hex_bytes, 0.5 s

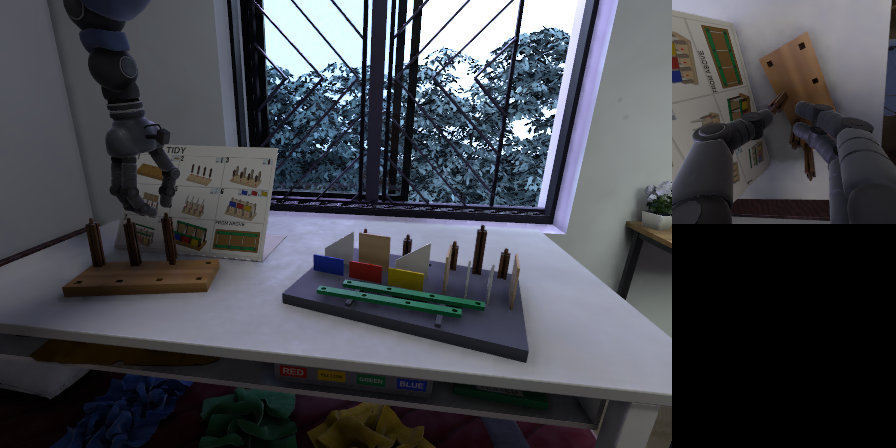R -383 195 730, 8 99 12, -41 14 -90, 26, tips 0 -25 177, 15 24 178, -15 24 178. Base. Camera 367, 0 31 95, 100 -1 0

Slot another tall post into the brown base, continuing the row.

8078548A78877FE803D2F800800800800800800800800800800800800
